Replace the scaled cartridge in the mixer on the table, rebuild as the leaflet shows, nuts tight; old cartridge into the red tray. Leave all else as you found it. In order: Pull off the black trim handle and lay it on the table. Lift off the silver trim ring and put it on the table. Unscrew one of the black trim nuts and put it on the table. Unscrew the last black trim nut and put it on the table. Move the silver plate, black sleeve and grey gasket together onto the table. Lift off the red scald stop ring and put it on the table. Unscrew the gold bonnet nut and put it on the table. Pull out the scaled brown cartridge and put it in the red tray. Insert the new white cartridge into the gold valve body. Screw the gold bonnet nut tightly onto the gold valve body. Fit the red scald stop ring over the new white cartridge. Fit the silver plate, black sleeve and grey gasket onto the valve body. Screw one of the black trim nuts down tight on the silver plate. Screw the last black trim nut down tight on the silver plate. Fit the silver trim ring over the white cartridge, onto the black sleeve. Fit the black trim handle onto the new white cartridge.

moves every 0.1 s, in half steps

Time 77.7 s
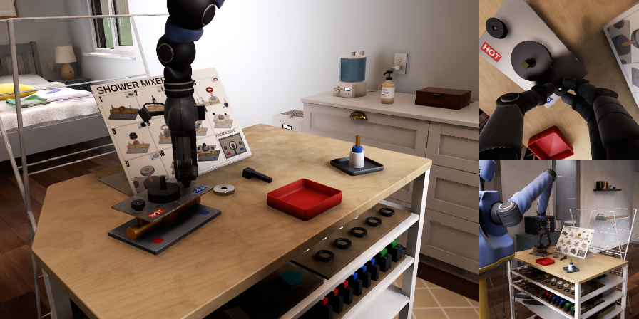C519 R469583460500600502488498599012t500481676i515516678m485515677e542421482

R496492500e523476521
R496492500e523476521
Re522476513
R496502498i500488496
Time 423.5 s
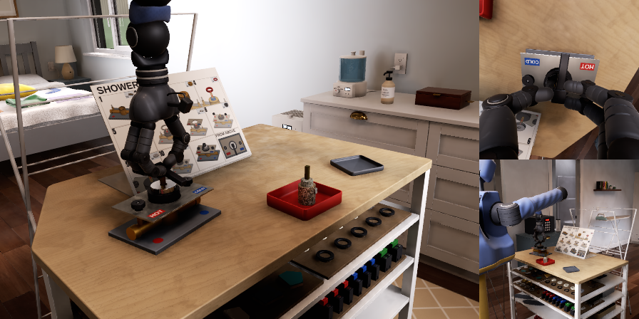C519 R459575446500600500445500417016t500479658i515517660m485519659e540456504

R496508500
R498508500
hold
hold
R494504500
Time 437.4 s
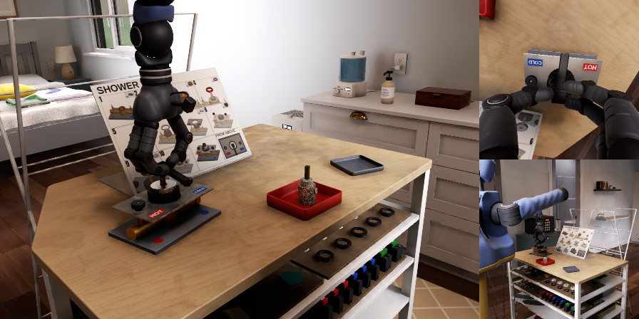C519 R460575447499600500445500417016t500479658i515516659m485519660e542458506

R496508498
R496508500
hold
R496504498
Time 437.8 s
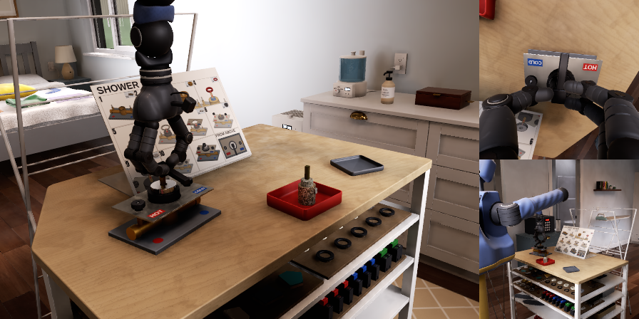C519 R460575447499600500445500417016t500479658i515516659m485519659e542458506

hold
R496506498
R496508498
hold
R496510498
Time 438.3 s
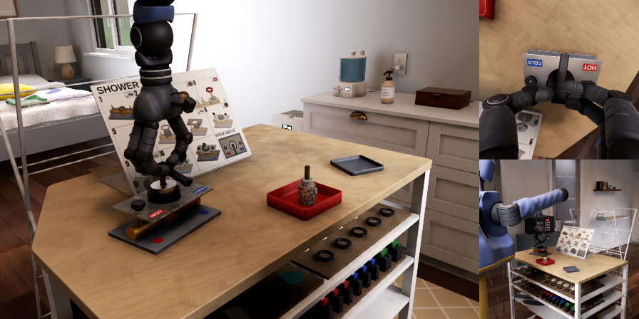C519 R460575447499600500445500417016t500479658i515517659m485519659e541458506

R498508498
R496504498
R494506498
hold
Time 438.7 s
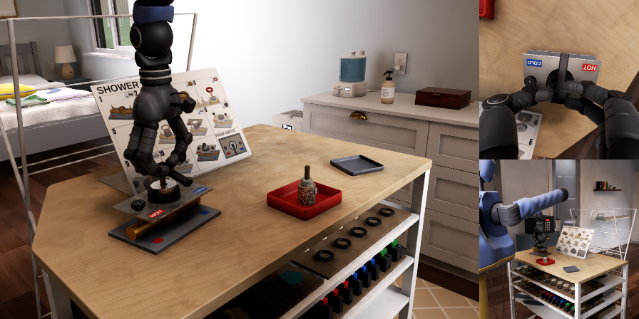C519 R460575447499600500445500417016t500479658i515516659m485519659e541458506

R496508500
R496508500
hold
R498504496
R496504498
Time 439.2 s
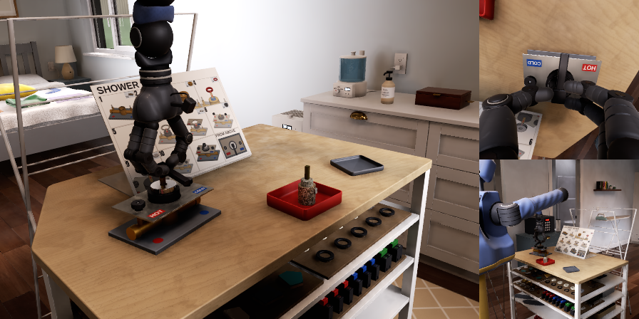C519 R460575447499600500445500417016t500479658i515517659m485519659e541458506

R494506500
R494506502
R496508500
R496510500
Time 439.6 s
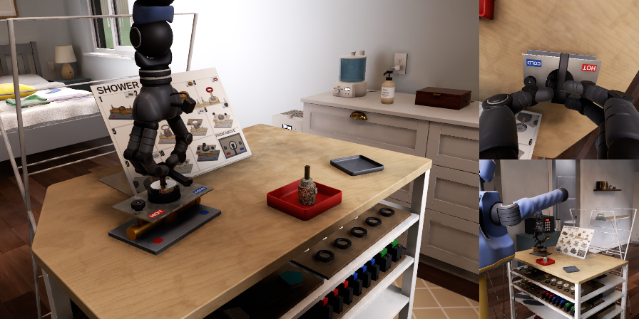C519 R460575447499600500445500417016t500479658i515516659m485519659e541458506

R496508500
R494506498
hold
hold
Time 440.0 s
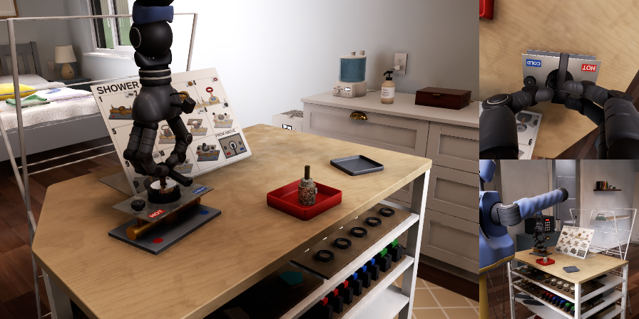C519 R460575446499600500445500417016t500479658i515516659m485519659e541458506

R496506498
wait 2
R496504498
R494502496
R494504498
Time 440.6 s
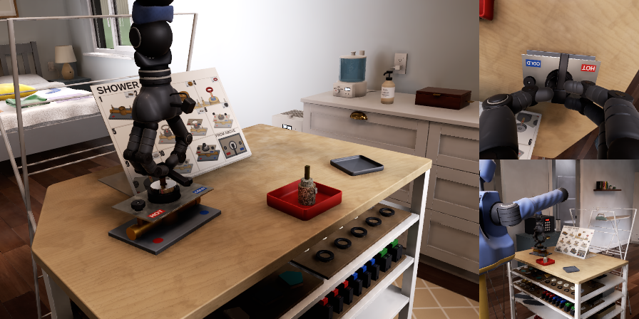C519 R460575446499600500445500417016t500479658i515517659m485519659e541458505

R494506500
hold
R496508500
R496510500
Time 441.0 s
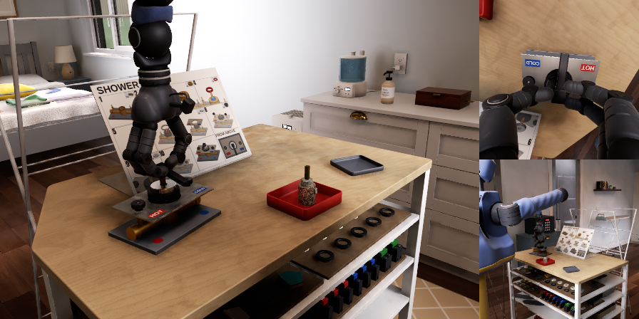C519 R459575446499600500445500417016t500479658i515517659m485519659e541458505

hold
hold
R496508500
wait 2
R496506500
R494504500
hold
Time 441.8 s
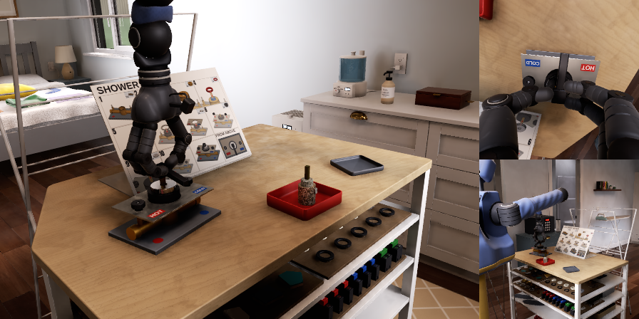C519 R459575446499600500445500417016t500479658i515516659m485519660e541458505

hold
R496506500
hold
R496508500
hold
R492506500
R490504500
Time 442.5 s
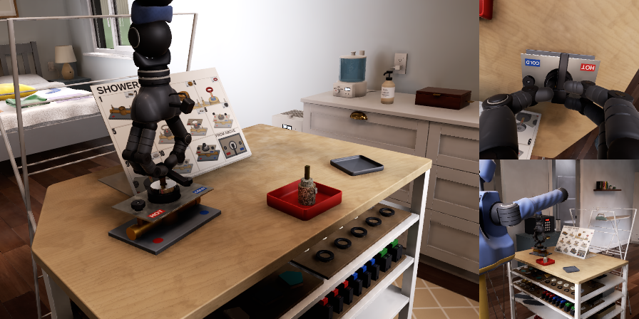C519 R459575446499600500445500417016t500479658i515516659m485519660e541458505

R492504502
R494502502
hold
R496502502
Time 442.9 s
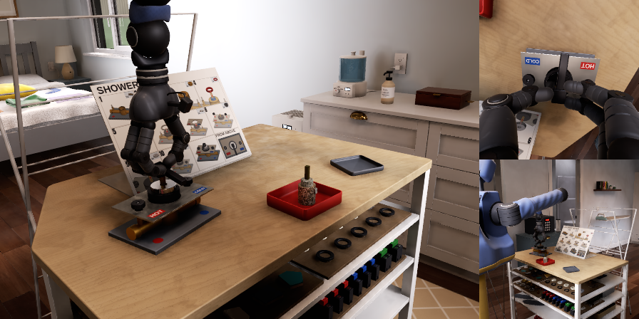C519 R458575446500600500445500417016t500479658i515517659m485519660e541458505

R496502502
hold
R496504500
R496506500
R496508500
R496508498
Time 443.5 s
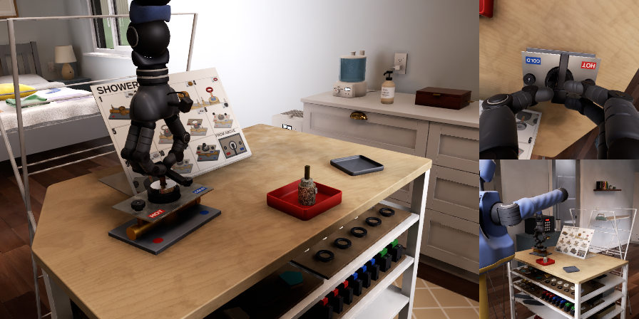C519 R458575447499600500445500417016t500479658i515517659m485519659e541458505

R496510498
Rm500489496
R496506498
R498504500
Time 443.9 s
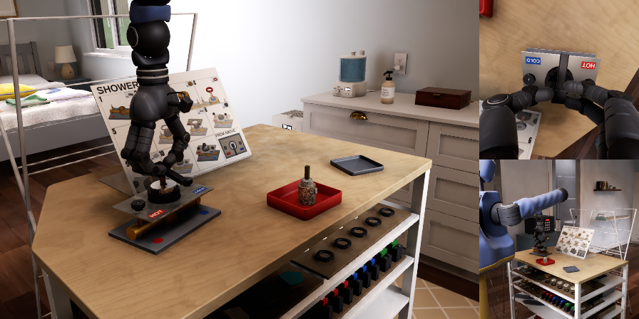C519 R458575447499600500445500417016t500479658i515517659m485519660e541458505

hold
R498504502
R498502502
R498504502
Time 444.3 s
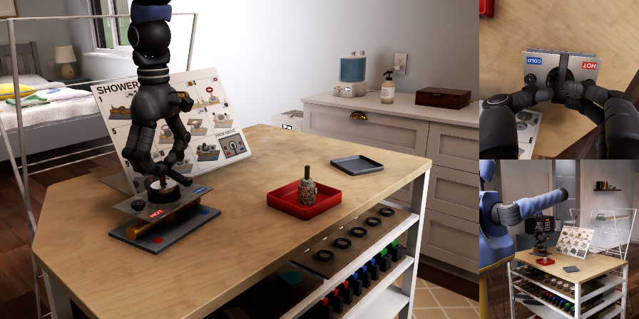C519 R459574447499600500445500417016t500480658i515517659m485519660e541458506

R496506500
R494508498
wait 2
R496506500
R498504500
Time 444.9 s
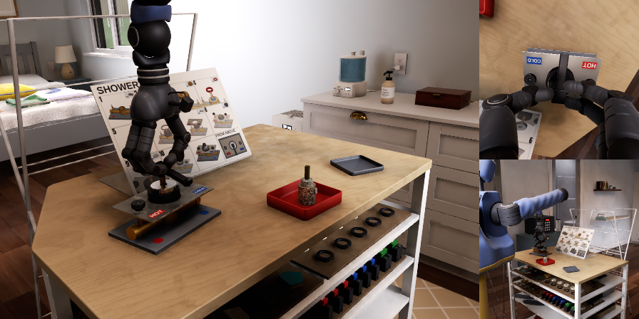C519 R459574447499600500445500417016t500480658i515516659m485519660e541458506

hold
R500502500
R500500500
R498502500
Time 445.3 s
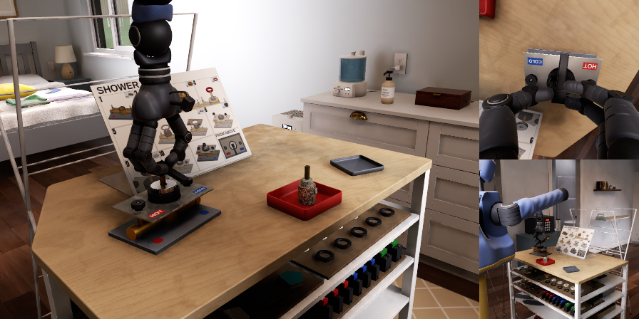C519 R459574448499600500445500417016t500480658i515517659m485519660e542458506

R496504500
hold
hold
R496490500e514456504
R498478498e516434499
